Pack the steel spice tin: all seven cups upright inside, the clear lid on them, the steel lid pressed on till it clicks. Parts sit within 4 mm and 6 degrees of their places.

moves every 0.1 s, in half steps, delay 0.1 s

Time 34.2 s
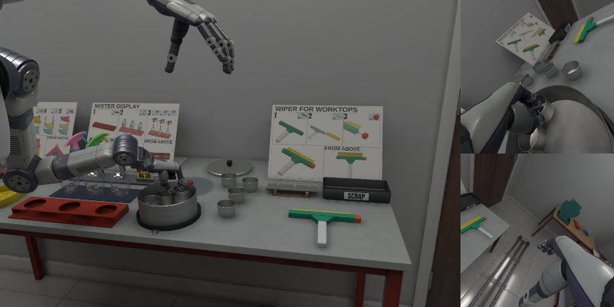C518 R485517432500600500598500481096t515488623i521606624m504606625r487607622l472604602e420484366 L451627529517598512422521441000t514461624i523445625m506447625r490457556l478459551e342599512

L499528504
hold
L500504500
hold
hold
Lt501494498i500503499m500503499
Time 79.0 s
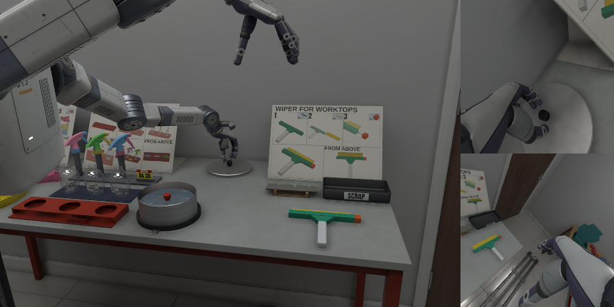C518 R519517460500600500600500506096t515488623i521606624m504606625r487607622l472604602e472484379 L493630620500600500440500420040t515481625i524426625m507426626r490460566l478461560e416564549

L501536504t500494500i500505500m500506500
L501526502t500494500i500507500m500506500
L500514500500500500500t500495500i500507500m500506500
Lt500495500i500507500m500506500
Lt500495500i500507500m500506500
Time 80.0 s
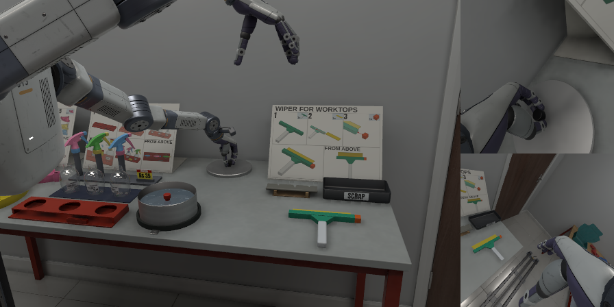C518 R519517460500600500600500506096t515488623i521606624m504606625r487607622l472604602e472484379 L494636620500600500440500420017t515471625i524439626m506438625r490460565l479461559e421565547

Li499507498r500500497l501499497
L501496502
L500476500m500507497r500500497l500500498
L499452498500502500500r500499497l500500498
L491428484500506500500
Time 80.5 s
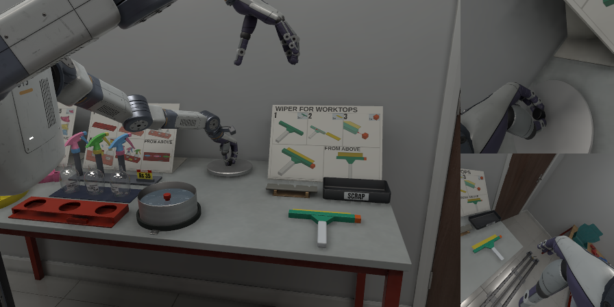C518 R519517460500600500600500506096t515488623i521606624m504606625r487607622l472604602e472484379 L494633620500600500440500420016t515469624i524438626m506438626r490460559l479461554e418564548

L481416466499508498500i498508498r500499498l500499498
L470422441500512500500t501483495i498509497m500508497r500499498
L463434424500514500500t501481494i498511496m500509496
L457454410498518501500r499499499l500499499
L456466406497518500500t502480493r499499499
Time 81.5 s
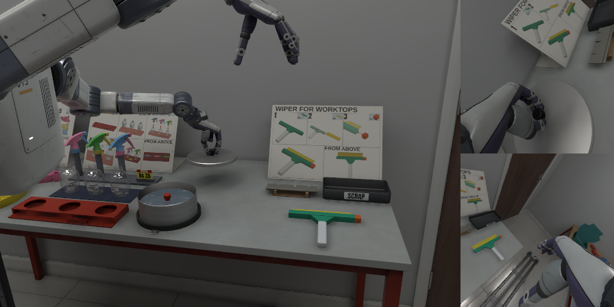C518 R519517460500600500600500506096t515488623i521606624m504606625r487607622l472604602e472484379 L476612584500600500421500439016t515469624i524439625m506438625r490458556l478458551e374556557

L451496404499522498500
L451498404500522500500
L453498403498522501500e442508476
L453500403498520501500e445504476
L454500405498520501500
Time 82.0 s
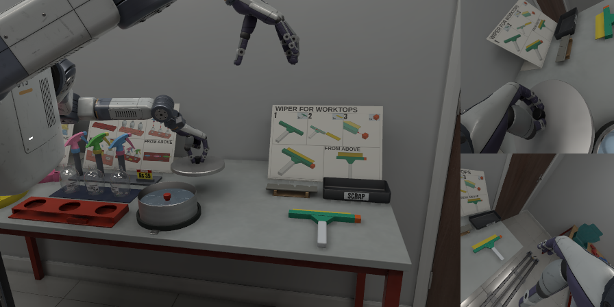C518 R519517460500600500600500506096t515488623i521606624m504606625r487607622l472604602e472484379 L464612561500600500411500454016t515469624i524439625m506438625r490458556l478458551e359559551

L453502403498520501500
L453502403498520501500
L453502403499518498500
L454502405500516500500
L454504407498514501500e459502472
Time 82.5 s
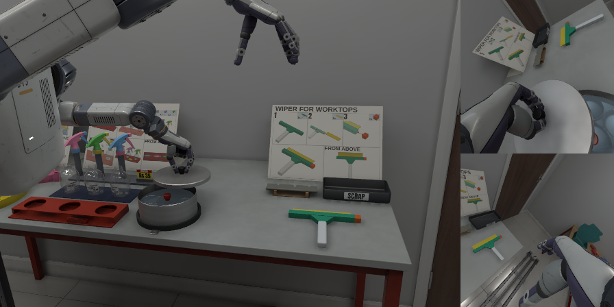C518 R519517460500600500600500506096t515488623i521606624m504606625r487607622l472604602e472484379 L454612540500600500406500466016t515469624i524439625m506438625r490458556l478458551e350561545

L458506415498512501500e466502474
L467508431e471504475
L475508447500506500500
L485506471
hold
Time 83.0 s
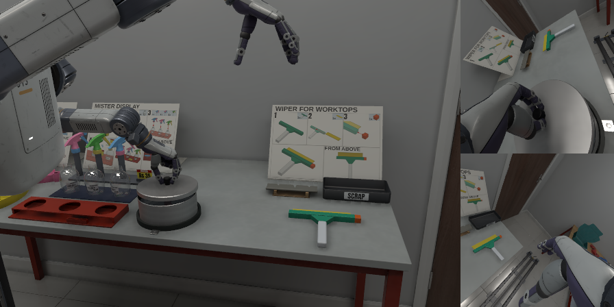C518 R519517460500600500600500506096t515488623i521606624m504606625r487607622l472604602e472484379 L445613523500600501404500474016t515469624i524439625m506438625r490458556l478458551e342562538

L502500499497500500500
hold
hold
hold
L497502500506500498500
L497506500507500496500
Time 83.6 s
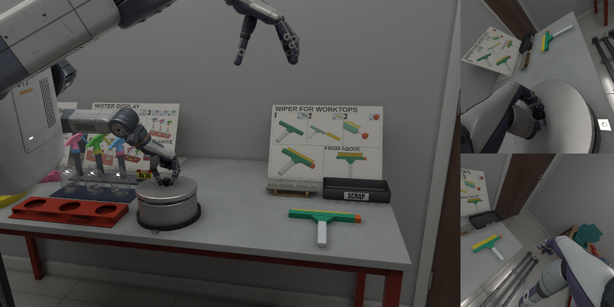C518 R519517460500600500600500506096t515488623i521606624m504606625r487607622l472604602e472484379 L445614523500600500403500474016t515469624i524439625m506438625r490458556l478458551e341562537

L497512500
L500514500503500497500
L500516500
L500516500
L500516500
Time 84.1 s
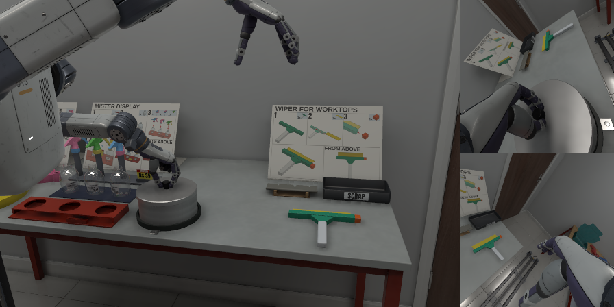C518 R519517460500600500600500506096t515488623i521606624m504606625r487607622l472604602e472484379 L445617523502600503404503474016t515469624i524439625m506438625r490458556l478458551e340564535

L500514500
L500508500
hold
hold
L500510500
L499518498
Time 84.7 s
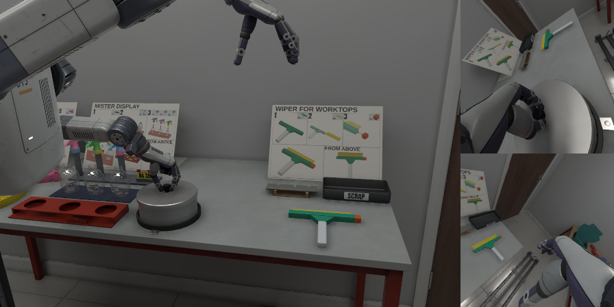C518 R519517460500600500600500506096t515488623i521606624m504606625r487607622l472604602e472484379 L445619523502600503404503474015t515469624i524439625m506438625r490458556l478458551e340565534

L499526498
L497532500
L498534501
L498536501
hold
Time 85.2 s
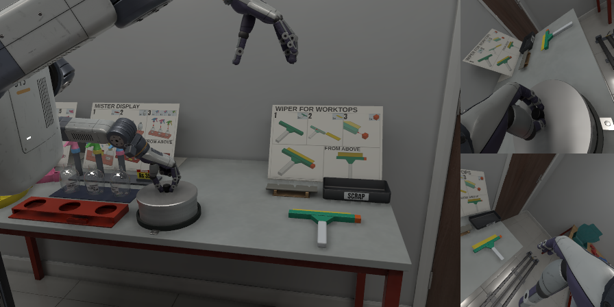C518 R518517459500600500600500506096t515488623i521606624m504606625r487607622l472604602e472484379 L445620523504600504404504474015t514469623i524440625m506438625r490458556l478458551e340566533

L498536501
hold
hold
L498526501
L498514501
L498502501
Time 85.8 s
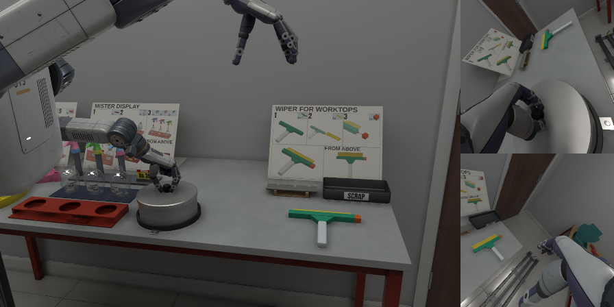C518 R519517459500600500600500506096t515488623i521606624m504606625r487607622l472604602e472484379 L445620523503600504403503474015t514469623i524439625m506438625r490458556l478458551e340566534

L500494500
L500490500
L500490500
hold
hold
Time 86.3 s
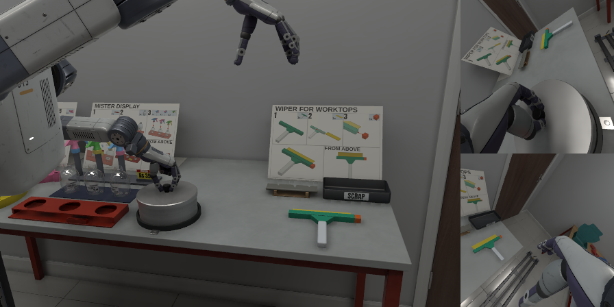C518 R519517460500600500600500506096t515488623i521606624m504606625r487607622l472604602e472484379 L445619523502600503404503474015t515469624i524439625m506437625r490458556l478458551e339565534

hold
hold
L500500500t501486496i498508498m500508497r500499500
L499504498t500495499i499503499m500503499
Lt500501500i500499500m500499500r500501500
L499496498t500503500i500497500m500497500r500501500
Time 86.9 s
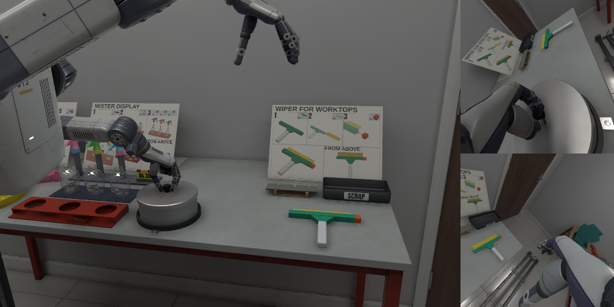C518 R519517460500600500600500506096t515488623i521606624m504606625r487607622l472604602e472484379 L445619523502600503403503474016t515469624i524438626m506437626r490457556l478458551e339566534

L500476500t500505500i500495500m500495500
L503452500498500504500t500517500i501482499m500483499r500501504l500500503e512478529
L508422503496500511500t500515500i500483499l500501503e537466555
L519404507494500518500i499488500m500489500r500501507l501502506e568458578
L531396508494500524500i499497500m500497500l500501503
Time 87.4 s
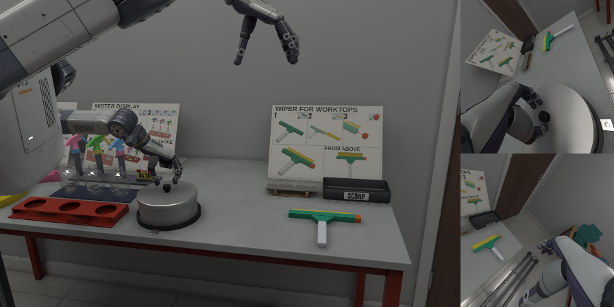C518 R519517460500600500600500506096t515488623i521606624m504606625r487607622l472604602e472484379 L445611523500600502403500474046t515483624i525423625m506422625r490459559l478459553e342562538

L536404508494500524500r500500504l500500503
L533424508496500520500r500500502l500500502
L525446507498500513500r500500502
L511472504498500507500
L504488502l501500501
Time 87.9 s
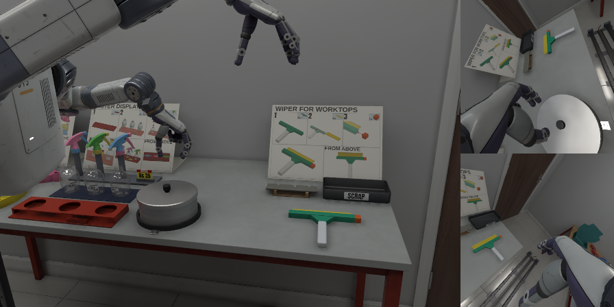C518 R519517460500600500600500506096t515488623i521606624m504606625r487607622l472604602e472484379 L452591525484599499405484474053t514487624i524420625m506419625r490460565l478460558e362553555

hold
hold
Ll500501501
hold
hold
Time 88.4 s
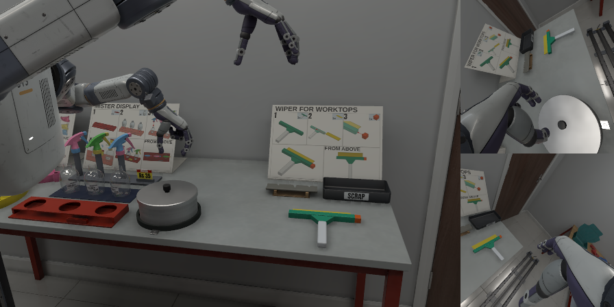C518 R519517460500600500600500506096t515488623i521606624m504606625r487607622l472604602e472484379 L453589525483598498405483474053t514487624i524420625m506419625r490460566l479461559e364552556

hold
hold
hold
hold
hold
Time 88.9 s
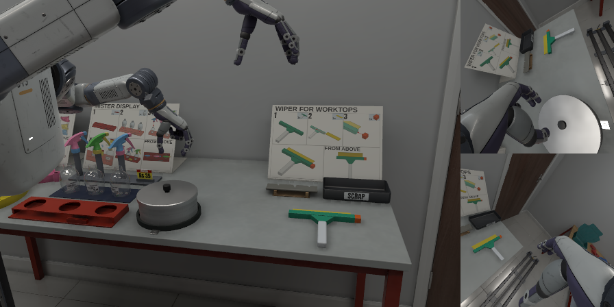C518 R519517460500600500600500506096t515488623i521606624m504606625r487607622l472604602e472484379 L452589525483598498405483474053t514487624i524420625m506419625r490460566l478461560e364552556

hold
hold
hold
hold
hold
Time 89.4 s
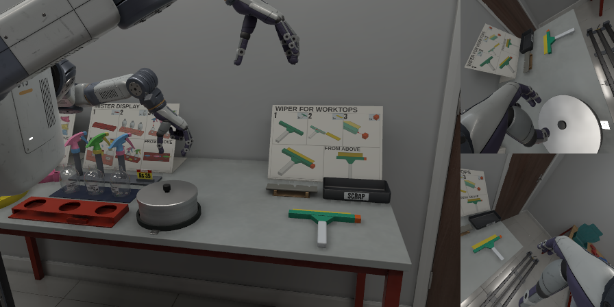C518 R519517460500600500600500506096t515488623i521606624m504606625r487607622l472604602e472484379 L452589525483598498405483474053t514487624i524420625m506419625r490460566l478461560e364552556

done
